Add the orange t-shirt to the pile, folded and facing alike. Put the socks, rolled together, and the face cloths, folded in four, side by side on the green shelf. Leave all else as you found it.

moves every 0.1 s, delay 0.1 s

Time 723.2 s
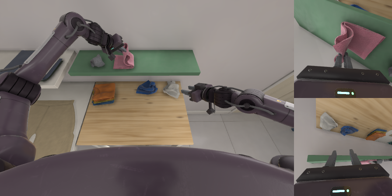C558 R558629345462564566413500450042e632557246 L467606399539574555413550495006e403569298 E500558

L486509498
L487509498500500499500
L489509498
L489509498
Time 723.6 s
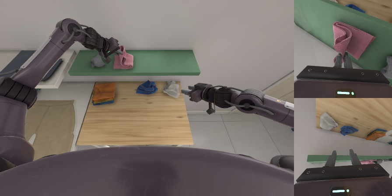C558 R558629345462564566413500450042e632557246 L461610399539574555414550494006e400571295 E500558

L491508497
L493506498
L496504498
hold
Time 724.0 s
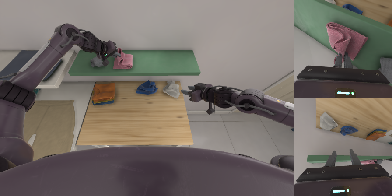C558 R558629345462564566413500450042e632557246 L458613398539574555414550494006e398572293 E500558

hold
hold
L501496499
L502494499500500501500
L504492499
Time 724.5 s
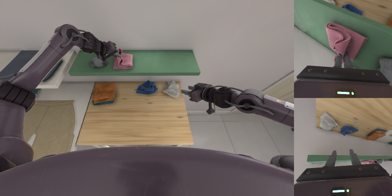C558 R558629345462564566413500450042e632557246 L458613398539574555414550494006e398572293 E500558

L505492499
L506491499501500501500
L506492499
L507493499500500501500
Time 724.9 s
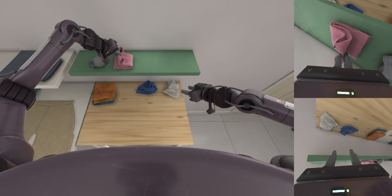C558 R558629345462564566413500450042e632557246 L460610398538574555413549494006e399571295 E500558

L508494499500500501500
L509495499
L511497499500500501500
L513498498
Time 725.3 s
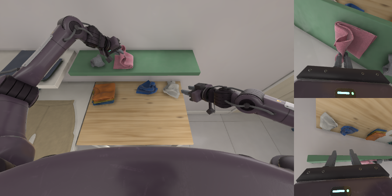C558 R558629345462564566413500450042e632557246 L464608399537575555412547495006e401570297 E500558

L512498498
L507500498500500499500
L500502498
L494506498501500498500
